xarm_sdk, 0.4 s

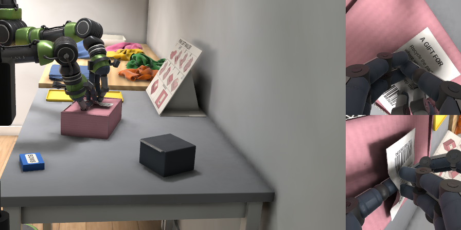R 458 16 884, 22 80 -56, -1 57 82, 0, tips 0 -11 144, 12 4 145, -12 0 145. L 477 57 884, 1 4 -100, 68 -73 -2, 0, tips 0 5 145, 12 -3 146, -12 -3 146. Base. Camera 795 -1470 1284, -3 96 -28, 100 6 7
right.set_servo_cartesian([458.1, 16.4, 883.6, 124.3, 7.7, 170.1])
right.set_gripper_position(0)
right.move_thumb(0.0, -11.4, 143.9)
right.move_index(11.5, 3.8, 144.9)
right.move_middle(-11.5, 0.2, 145.4)
left.set_servo_cartesian([477.3, 57.1, 883.9, -178.8, -1.8, 43.0])
left.set_gripper_position(0)
left.move_thumb(0.0, 5.3, 145.1)
left.move_index(11.5, -3.2, 146.2)
left.move_middle(-11.5, -3.4, 146.4)
base.move(0.0, 0.0, 0.0)

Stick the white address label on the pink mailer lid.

right.set_servo_cartesian([458.8, 15.9, 882.9, 123.9, 7.9, 171.1])
right.move_thumb(0.0, -5.8, 141.6)
right.move_index(11.5, -0.8, 142.9)
right.move_middle(-11.5, -6.3, 142.4)
left.set_servo_cartesian([475.9, 56.1, 866.4, -179.0, -1.7, 42.9])
left.move_thumb(0.0, 3.9, 143.8)
left.move_index(11.5, -2.6, 145.6)
left.move_middle(-11.5, -2.3, 146.0)
